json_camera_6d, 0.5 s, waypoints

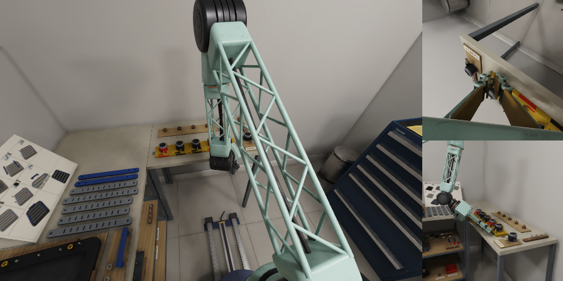R 138 55 1026, 28 -9 96, -81 52 29, 9. Base. Camera 780, 0 -74 -68
{"arm": {"position": [0.138, 0.055, 1.026], "rotation": [0.519, 0.852, -0.068, -0.808, 0.515, 0.286], "gripper": 0.009}, "base": [0.000, 0.000, 0.000]}

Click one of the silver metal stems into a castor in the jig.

{"arm": {"position": [0.135, 0.043, 1.039], "rotation": [0.519, 0.852, -0.068, -0.808, 0.515, 0.286], "gripper": 0.000}, "base": [0.000, 0.000, 0.000]}
